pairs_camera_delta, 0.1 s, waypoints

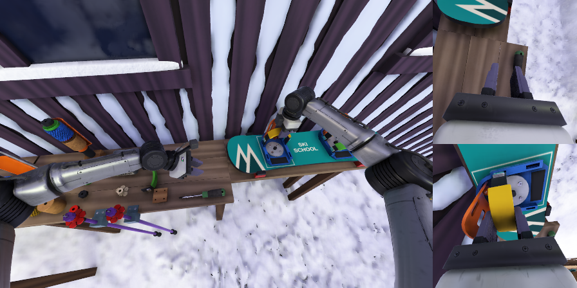R 291 -57 654, 0 57 82, 9 82 -57, 35. L -71 93 556, 70 34 62, 11 82 -57, 26. Base. Head -6 55. Camera 661, 0 -57 -82

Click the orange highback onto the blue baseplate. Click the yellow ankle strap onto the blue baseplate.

R: position x=+0 y=+2 z=+2 rotation rx=+0.3 ry=-0.7 rz=-0.5 grip=-35 | L: position x=+1 y=+0 z=+1 rotation rx=-0.1 ry=-0.3 rz=-0.3 | base forward=+0 left=+0 turn_left=+0.0 | head pan=-1.0 tilt=+0.0
